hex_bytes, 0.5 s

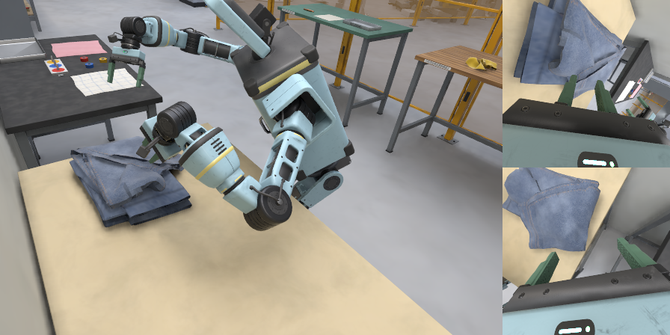R -450 509 1210, -13 84 -53, -97 1 26, 110. L -258 544 795, -50 76 41, -59 -65 48, 35. Base. Camera 750, 4 59 81, 100 -6 0

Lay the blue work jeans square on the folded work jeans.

7ED80E7CF7EE82A7C8008800800800800800800AF37F67FF800
